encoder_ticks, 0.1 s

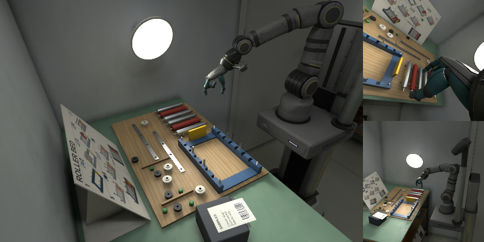R joints 5 -16 -23 129 -7 30 -1, 385 -168 211, -2 0 -100, 91 -41 -1, 39, tips 13 4 105, 13 74 106, 6 36 62. Torso joints 475. Base. Camera 902 542 647, -37 -74 -55, -88 47 -4
2106,1868,1786,3514,1971,2387,2041,39,13,4,105,13,74,106,6,36,62,475,0,0,2048

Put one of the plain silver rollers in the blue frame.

2191,1951,1926,3492,1824,2357,2357,36,13,7,104,13,70,105,6,36,62,475,0,0,2048
